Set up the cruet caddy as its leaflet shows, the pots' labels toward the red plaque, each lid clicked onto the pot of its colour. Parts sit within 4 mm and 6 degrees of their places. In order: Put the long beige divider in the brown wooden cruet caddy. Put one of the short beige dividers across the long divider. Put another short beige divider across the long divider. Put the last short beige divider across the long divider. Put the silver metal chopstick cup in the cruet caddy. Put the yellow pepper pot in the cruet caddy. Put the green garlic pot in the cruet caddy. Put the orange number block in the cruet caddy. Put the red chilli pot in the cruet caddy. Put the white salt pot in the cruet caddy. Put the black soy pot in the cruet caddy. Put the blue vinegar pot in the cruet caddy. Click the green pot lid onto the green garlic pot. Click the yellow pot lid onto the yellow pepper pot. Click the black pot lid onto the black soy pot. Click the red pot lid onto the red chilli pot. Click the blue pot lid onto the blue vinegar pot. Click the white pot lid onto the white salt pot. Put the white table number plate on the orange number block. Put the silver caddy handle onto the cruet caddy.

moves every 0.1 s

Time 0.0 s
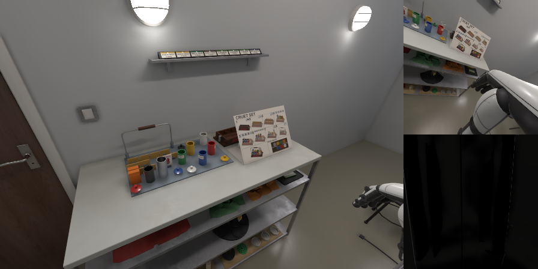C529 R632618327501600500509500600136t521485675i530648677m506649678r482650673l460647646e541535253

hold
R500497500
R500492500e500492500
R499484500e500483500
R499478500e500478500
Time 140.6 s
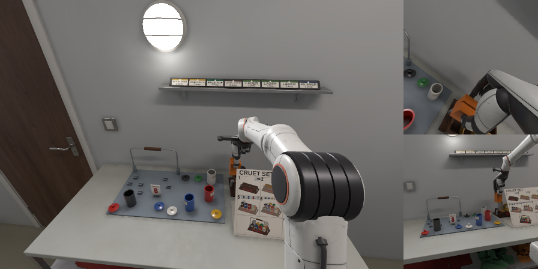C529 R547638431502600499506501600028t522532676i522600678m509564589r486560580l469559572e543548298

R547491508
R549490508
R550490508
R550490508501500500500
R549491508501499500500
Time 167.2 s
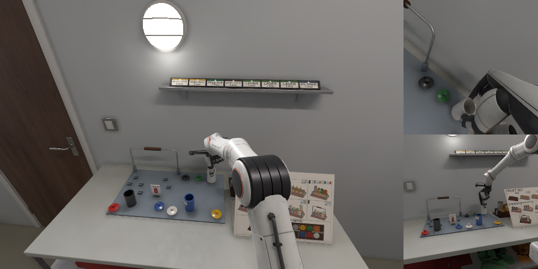C529 R514665445505600500504500600027t522534676i521600678m509564589r486560580l469560572e531563316

R501497499
R501490499
R503480499
R506470498500501500500
R510464497500503500500
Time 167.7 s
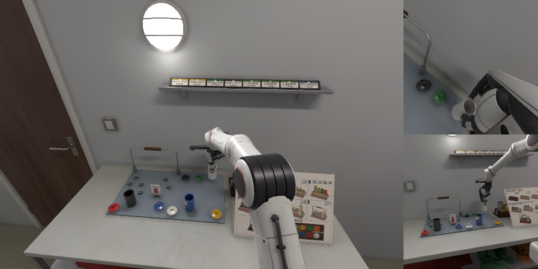C529 R516656444505600500505500600027t522534676i521600678m509564589r486560580l469560572e532561314

R517462496500505500500
R525465494500507500500
R535470492500509500500
R541475491500511500500
R547480490499513499500
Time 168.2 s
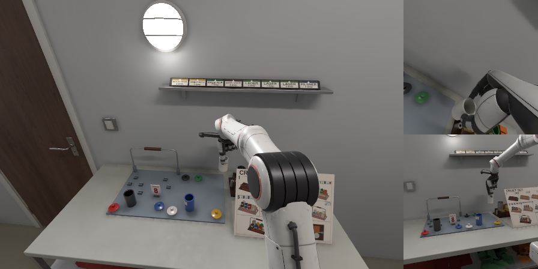C529 R532640441504600500522499598027t522534676i521600678m509564589r486560580l469560572e536555308

R549486489499515499500
R552489489499515499500
R551490489499515499500t500515497i503484497
R551490489500515499500
R552490489500515499500
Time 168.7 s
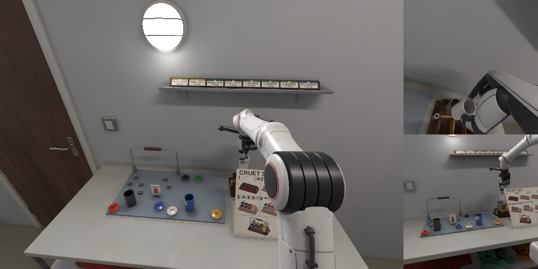C529 R560634435504600498548500588027t522533676i522600678m509564589r486560580l469560572e543551304

R552490489499515499500
R551490489499515499500
R551492489500515499500
R550495489500514499500
R547502490499513499500
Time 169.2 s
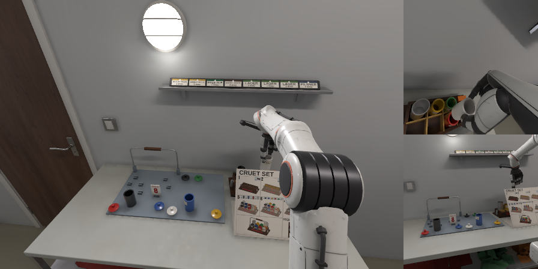C529 R587630430503600497570500571027t521533676i522600678m509564589r486560580l469560572e549552303

R540509491499512499500
R533517492499510499500
R526523494500507498500
R518529495500505498500
R512533496500504499500
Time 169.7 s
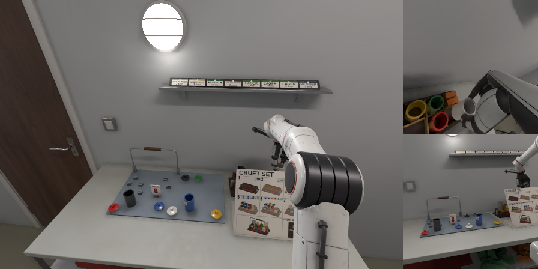C529 R602643427503600496580500560027t521533676i522600678m509564589r486560580l469560572e554555307

R507530497
R503525498
R501516499
R500510499
R500507498
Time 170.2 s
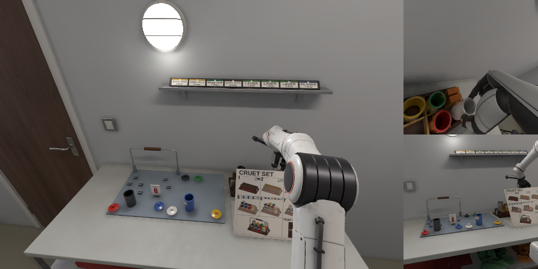C529 R604653427503600496581500559027t521533676i522600678m509564589r486560580l469560572e555558310

R499504499500501500500
R500502499
hold
hold
Rt502516497i501484496
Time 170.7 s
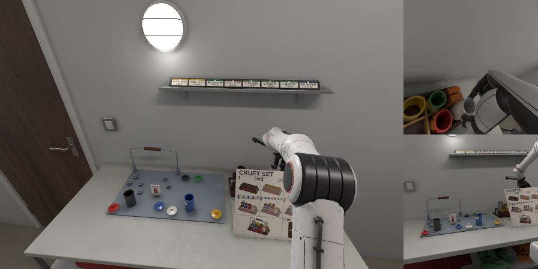C529 R604655427503600496581500559027t521533676i522600678m509564589r486560580l469560572e555558310

hold
hold
R500502499
R501505498501500500500
R501506498
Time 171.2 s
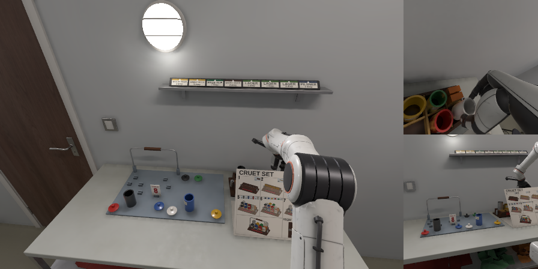C529 R604657427503600496581500559027t522533676i521599678m509564589r486560580l469560572e555558310

R501505499
R500507499
R500509499
R500511499
R500513499
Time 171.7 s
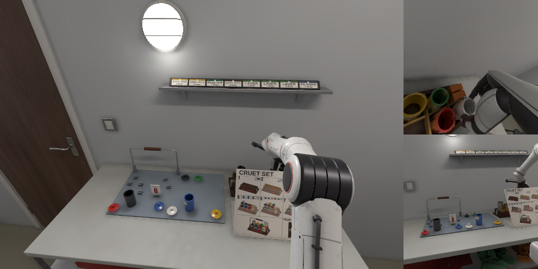C529 R604662427503600496581500559027t522533676i521599678m509564589r486560580l469560572e556559312

R500513498
R500511499
R500507499
R499506499
R499503499
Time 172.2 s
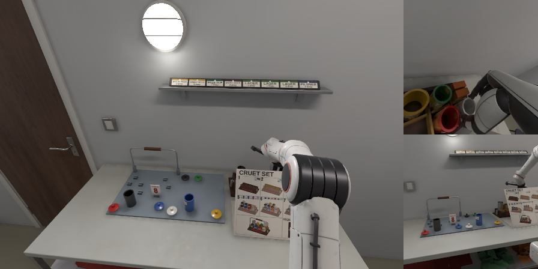C529 R604668427503600496581500559027t522533676i521599678m509564589r486560580l469560572e556561313

R500501499
hold
Rt499516497
hold
hold
R500500499t500508499i501492499
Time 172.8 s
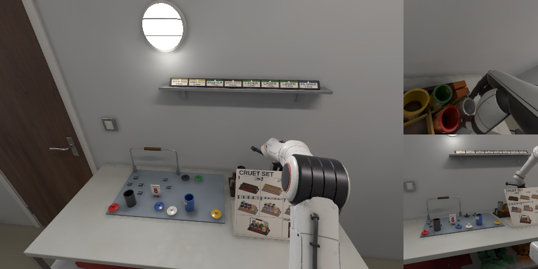C529 R604668427503600496581500559027t521533676i521599678m509564589r486560580l469560572e556561314

Rt501500500i500501500
Rt501499500
Rt501499500i500501500
Rt500498500i500501500
Rt500497500i500502500
Rt499495500i500505500m500499506r500500504l501497503
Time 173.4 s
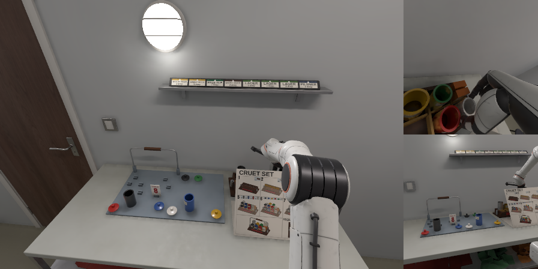C529 R604668427503600496581500559032t522530677i521602678m509564589r486560580l469560572e556561314

Rm500499508r500498505l500498504
Rm500499508r500496506l501497508
Rm500500508r500498508l500499505
Rm500499508r500500506
Rr500501505l501500502
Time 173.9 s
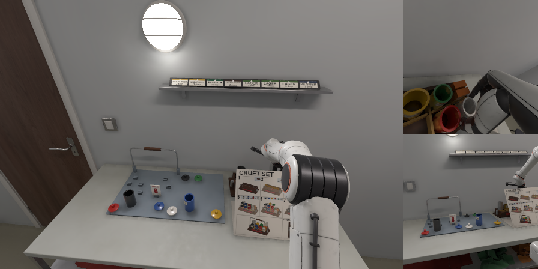C529 R604668427503600496581500559037t521526677i521607678m509562602r486557590l469556580e556561314

R500494499r500500503l501500502
R500485499m500500501r500500503l501500502
R499475499l500500502
R496468498r500500501l500500502
R491464499
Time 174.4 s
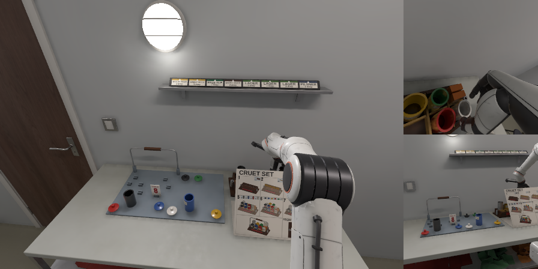C529 R603659427503600497581499559037t521526677i521607678m509562605r486558594l469556583e555558311

R486464498500501500500l501499501
R479468497
R472473496499502500500
R464479496499503500500
R456485495500503501500
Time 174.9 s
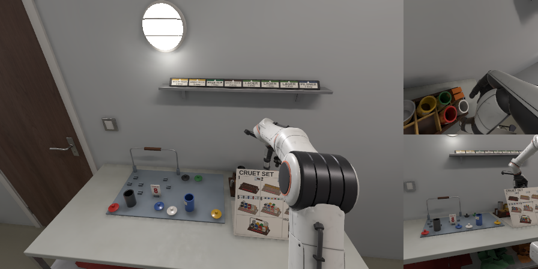C529 R590643425503600497583499556037t521526677i521607678m509562605r486557594l470555584e549553305

R451491494500503501500
R449495494499503501500
R448497494499504501500
R448498494499504501500
R450498493500503501500
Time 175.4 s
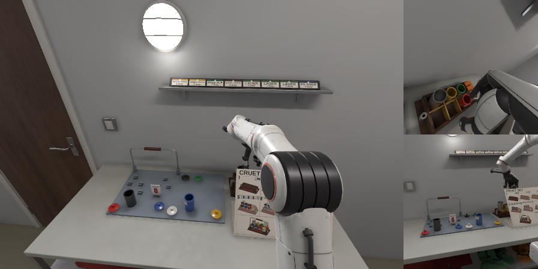C529 R563640423502600498587499550037t521526677i521607678m509562605r486557594l470555584e540551303

R449499493500503501500
R449498494499504501500
R449498495499504502500
R449499494500503502500
R450498493500503501500
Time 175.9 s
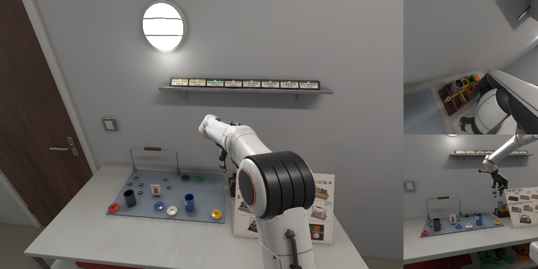C529 R535639420500600499590500544037t521526677i521607678m509562605r486557594l470555584e530552303

R450498494499503501500
R449498494499503501500
R450499494500503501500
R450499493500503502500
R452502491500503502500
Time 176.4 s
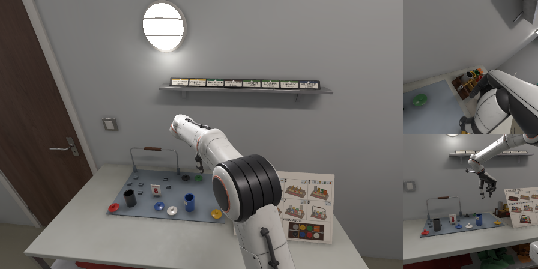C529 R507638417499600499592501538037t521526677i521607678m509562605r486557594l470555584e519557306

R454507488500503501500
R460513485500503501500
R466517483500502501500
R475521481500502501500
R483525479
